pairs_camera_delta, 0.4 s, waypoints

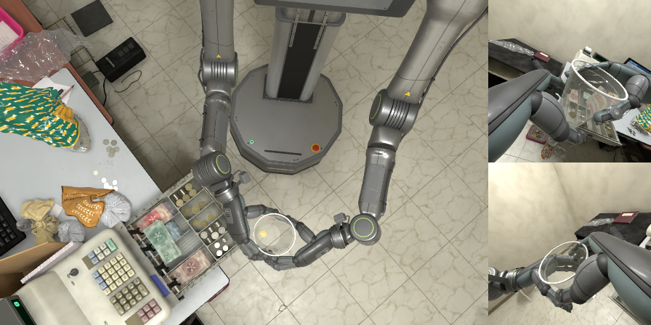R 80 191 981, 82 32 47, -24 95 -22, 84, tips 18 7 148, 25 113 150, 5 106 149, -15 105 144, -33 107 129. L 84 207 1035, -79 -27 55, 44 -87 20, 93, tips 18 -1 148, 25 -111 149, 5 -111 149, -15 -111 145, -33 -115 126. Camera 1278, 0 -23 -97

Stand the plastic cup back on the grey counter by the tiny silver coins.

R: position x=-35 y=-14 z=+9 rotation rx=-0.1 ry=-0.6 rz=+0.0 grip=-15 thumb thumb_x=+0 thumb_y=+6 thumb_z=+0 index index_x=+0 index_y=-1 index_z=+1 middle middle_x=+0 middle_y=-5 middle_z=-1 ring ring_x=+0 ring_y=+0 ring_z=+0 little little_x=+0 little_y=+0 little_z=+1 | L: position x=+39 y=+18 z=-8 grip=+22 thumb thumb_x=+0 thumb_y=+14 thumb_z=-1 index index_x=+0 index_y=-13 index_z=-1 middle middle_x=+0 middle_y=-13 middle_z=+0 ring ring_x=+0 ring_y=-14 ring_z=+0 little little_x=+0 little_y=-8 little_z=-4
